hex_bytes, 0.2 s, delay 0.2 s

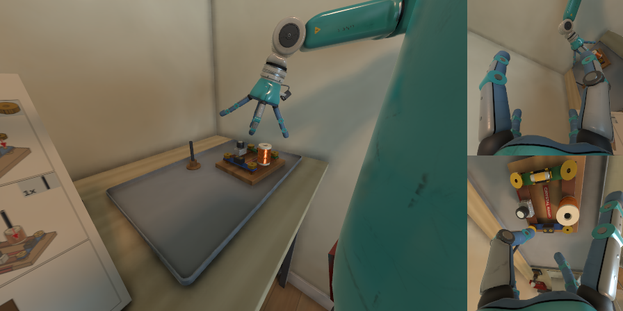R 54 108 438, -30 95 6, -13 2 -99, 48, tips 0 -30 123, 96 0 109, 0 31 123, -93 0 111. L -193 -172 86, 38 7 92, 88 29 -38, 126, tips 0 73 123, 73 0 123, 0 -73 123, -73 0 123. Base. Head -51 24. Camera 252, 0 41 91, 100 0 0

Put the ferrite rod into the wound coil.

7467FF7FD7FE8477D09ED800800800800800800800800800800800800800800800800800800000800800800800800800800800800800800800800800800800800
